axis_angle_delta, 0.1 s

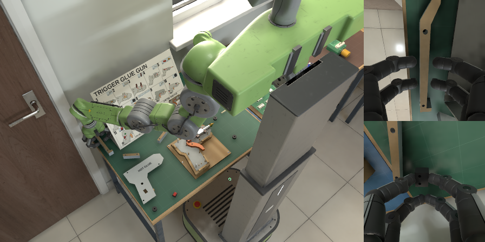R 560 -195 792, 19 -6 -98, 33 94 0, 15, tips 19 -19 146, 18 12 146, -18 6 144, -18 -6 144. L 521 419 758, 0 -9 -100, 0 -100 9, 21, tips 18 18 130, 18 -19 131, -18 -18 130, -18 18 130. Base. Camera -338 608 2009, 46 -36 -81, -62 -79 0

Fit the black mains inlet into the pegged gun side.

right position: 0.0 0.0 0.0; gripper: 0.0; thumb: 0.0 1.1 -0.4; index: 0.0 -1.5 -0.5; middle: 0.0 -0.9 -0.5; ring: 0.0 0.9 -0.5
left position: 0.0 0.0 0.0; gripper: 1.4; thumb: 0.0 -0.4 0.0; index: 0.0 0.4 0.0; middle: 0.0 0.3 0.0; ring: 0.0 -0.4 0.0
